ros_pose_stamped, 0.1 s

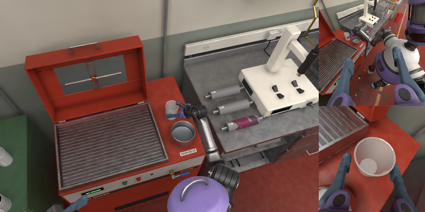R 428 -645 76, 75 -14 -65, -19 -98 0, 100. L 356 78 592, -36 -80 -47, -90 18 40, 100. Camera 144 120 1314, 25 -50 -83, -88 -47 2
right_pose: {position: {x: 0.4282, y: -0.6454, z: 0.0764}, orientation: {x: 0.904, y: -0.088, z: 0.417, w: 0.039}}
right_gripper: {position: 0.0999}
left_pose: {position: {x: 0.3563, y: 0.0779, z: 0.5917}, orientation: {x: 0.619, y: -0.593, z: 0.171, w: 0.485}}
left_gripper: {position: 0.1000}

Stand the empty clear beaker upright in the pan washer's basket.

right_pose: {position: {x: 0.4431, y: -0.6481, z: 0.0644}, orientation: {x: 0.903, y: -0.089, z: 0.418, w: 0.040}}
left_pose: {position: {x: 0.3562, y: 0.0779, z: 0.5918}, orientation: {x: 0.619, y: -0.593, z: 0.171, w: 0.486}}
